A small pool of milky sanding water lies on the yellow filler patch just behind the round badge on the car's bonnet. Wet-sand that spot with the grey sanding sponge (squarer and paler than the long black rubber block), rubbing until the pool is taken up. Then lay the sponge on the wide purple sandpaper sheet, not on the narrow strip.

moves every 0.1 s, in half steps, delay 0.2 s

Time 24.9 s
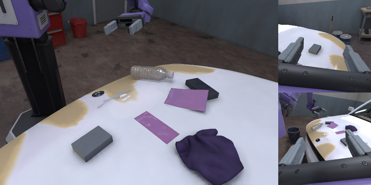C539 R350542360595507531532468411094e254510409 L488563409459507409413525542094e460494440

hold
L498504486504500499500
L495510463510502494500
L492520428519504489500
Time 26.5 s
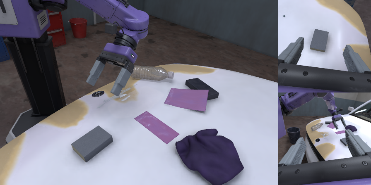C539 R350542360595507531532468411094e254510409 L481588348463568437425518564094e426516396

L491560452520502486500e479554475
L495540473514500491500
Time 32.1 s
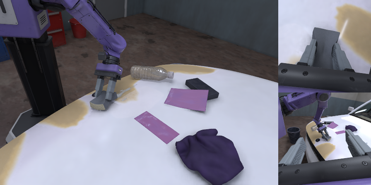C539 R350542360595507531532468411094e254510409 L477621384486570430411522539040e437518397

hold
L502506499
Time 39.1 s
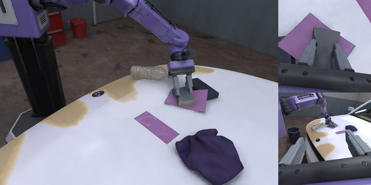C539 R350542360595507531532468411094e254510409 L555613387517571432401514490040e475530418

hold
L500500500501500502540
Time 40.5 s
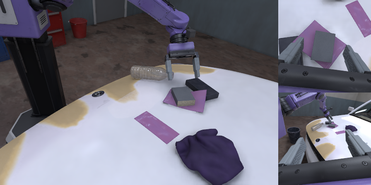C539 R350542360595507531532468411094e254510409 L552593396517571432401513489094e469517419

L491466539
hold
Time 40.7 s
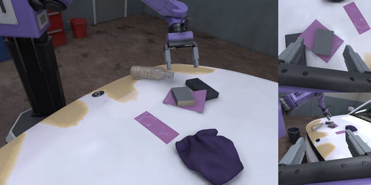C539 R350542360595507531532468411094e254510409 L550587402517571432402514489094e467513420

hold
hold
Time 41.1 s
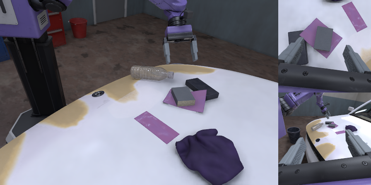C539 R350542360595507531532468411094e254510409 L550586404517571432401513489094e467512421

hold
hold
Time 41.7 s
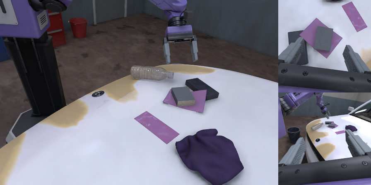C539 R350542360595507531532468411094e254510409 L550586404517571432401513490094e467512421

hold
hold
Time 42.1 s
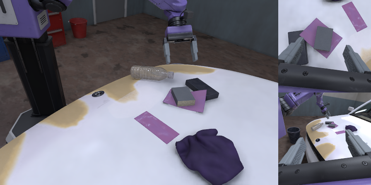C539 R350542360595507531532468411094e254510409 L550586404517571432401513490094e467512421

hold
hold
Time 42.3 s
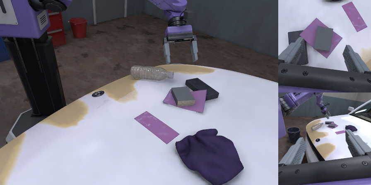C539 R350542360595507531532468411094e254510409 L550586404517571432401513490094e467512421

done
